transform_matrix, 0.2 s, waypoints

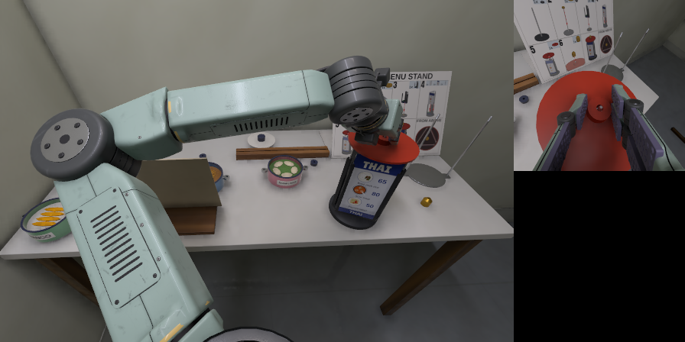R 645 -328 272, 45 -67 -59, -68 -69 26, 31. Base. Camera 239 -8 549, 74 -7 -67, -9 -100 0
matrix: 0.580 -0.676 0.454 0.645 -0.281 -0.689 -0.668 -0.328 0.765 0.260 -0.589 0.272; gripper: 0.031
base: 0.000 0.000 0.000

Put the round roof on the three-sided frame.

matrix: 0.581 -0.676 0.453 0.645 -0.281 -0.689 -0.668 -0.328 0.764 0.261 -0.590 0.267; gripper: 0.020
